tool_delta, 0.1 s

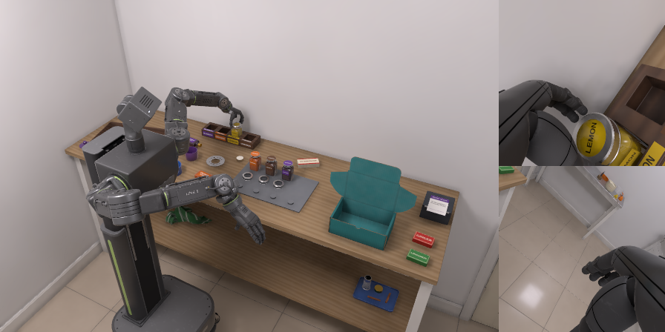R -20 1036 1046, 0 100 0, 87 0 -50, 81, tips 13 -10 103, 18 89 104, 3 90 105, -11 90 102, -24 88 86. L -99 1238 2099, -2 100 0, -72 -1 -69, 59, tips 13 -4 105, 20 -75 105, 5 -75 106, -8 -33 53, -18 -34 46. Base. Camera 1348, -1 59 81, 100 2 0

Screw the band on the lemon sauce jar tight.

R501501500500500500500 L502501501501503441501t499500500i500500500m500500500r500500502l500500501 B500500500
